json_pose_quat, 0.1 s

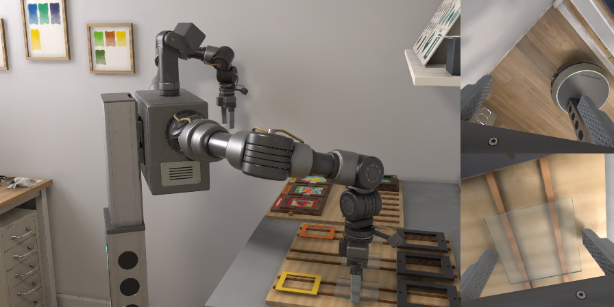R 384 -625 32, 0 0 -100, -53 -85 0, 110. L 377 514 231, 0 0 -100, 0 -100 0, 110. Base. Camera -221 -1693 650, 26 94 -23, 96 -27 -1
{"right": {"position": [0.384, -0.625, 0.032], "rotation": [0.000, -0.961, 0.278, -0.002], "gripper": 0.110}, "left": {"position": [0.377, 0.514, 0.231], "rotation": [0.000, 1.000, 0.000, 0.000], "gripper": 0.110}, "base": [0.000, 0.000, 0.000]}

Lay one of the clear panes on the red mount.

{"right": {"rotation": [0.000, -0.961, 0.278, -0.001], "gripper": 0.095}, "left": {"position": [0.377, 0.515, 0.231]}}
